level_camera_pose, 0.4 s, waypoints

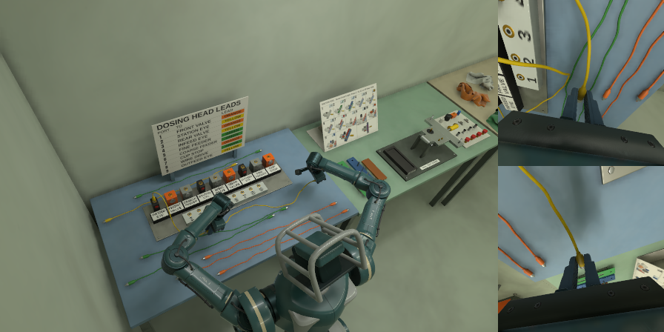R 434 1361 1042, 29 93 20, -39 -7 92, 13. L -86 1365 739, -25 96 -10, 49 4 -87, 13. Base. Camera 1451, 5 77 63, 100 -7 0
R608840511529593520461493592013 L479841435475596490549504413013 B500500500

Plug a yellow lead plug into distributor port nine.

R594827511506598521506479598011 L488832445512596524552515416011
